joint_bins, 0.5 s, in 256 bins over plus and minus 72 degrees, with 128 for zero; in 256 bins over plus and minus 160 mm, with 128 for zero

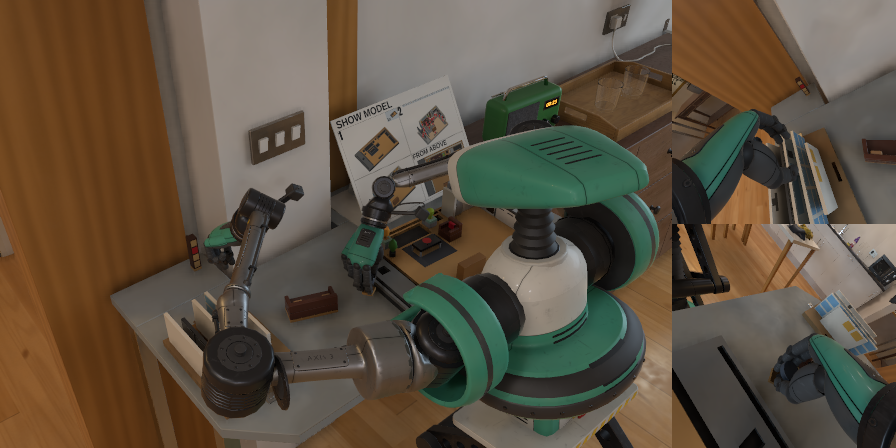R joints 104 32 -106 92 127 -57 -67, 453 -1 47, -1 -1 -100, -38 93 -1, 3, tips 15 37 123, 24 58 125, 6 51 124, -9 40 59, -21 39 54. L joints 124 72 -102 118 71 -76 59, 525 280 204, 0 0 -100, -98 -18 0, 42, tips 15 -18 124, 24 -75 125, 6 -75 125, -10 -40 66, -21 -39 60. Torso joints 202. Base. Camera -405 777 1070, 63 -50 -59, -63 -77 -1

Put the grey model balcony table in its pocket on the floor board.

137 142 119 127 129 130 153 0 128 130 128 128 128 128 128 128 128 127 129 126 128 129 126 128 128 128 128 128 128 128 111 128 128 128 128 128 128 128 128 128 128 128 128 128 128 128 128 128 128 128
